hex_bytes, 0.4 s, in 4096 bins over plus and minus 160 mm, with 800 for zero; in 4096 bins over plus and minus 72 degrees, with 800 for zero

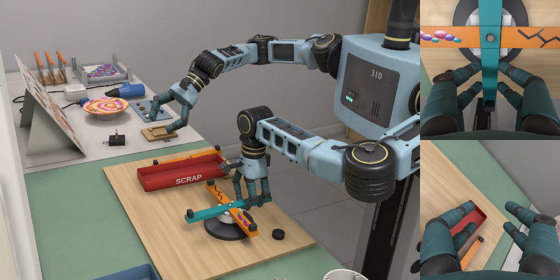R -126 496 1148, -60 64 -48, -80 -47 38, 44, tips 19 -30 131, 19 30 131, -19 30 131, -19 -30 131. L 118 624 949, 0 100 0, -44 0 90, 21, tips 18 18 131, 19 -19 131, -19 -19 132, -19 19 131. Base. Camera 697, 1 43 90, 100 -2 0

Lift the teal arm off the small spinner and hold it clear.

8008008008008008009B3800800800800800800800800800800800800800800800800800800FB980066A706800A3E626800A336268005CD63C800800800
